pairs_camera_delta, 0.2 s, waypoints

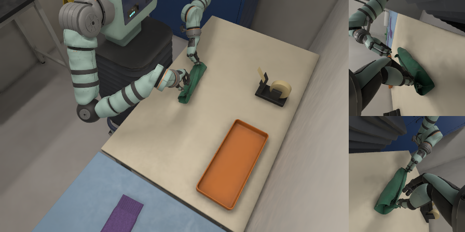R 39 -123 1018, 32 50 80, 43 -83 35, 19, tips 13 24 105, 17 55 106, 3 55 105. L 106 -241 1127, 46 62 64, 39 -78 48, 0, tips 12 -35 106, 19 -42 105, 4 -37 105. Base. Camera 883, -1 -52 -85

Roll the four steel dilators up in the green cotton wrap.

R: position x=+13 y=-5 z=+0 rotation rx=+5.5 ry=-3.4 rz=+0.8 grip=-1 thumb thumb_x=+0 thumb_y=-1 thumb_z=+0 index index_x=+0 index_y=+0 index_z=+0 middle middle_x=+0 middle_y=+0 middle_z=+0 | L: position x=+0 y=+0 z=+0 thumb thumb_x=+8 thumb_y=-45 thumb_z=-30 index index_x=-5 index_y=+29 index_z=-18 middle middle_x=+2 middle_y=+13 middle_z=-9
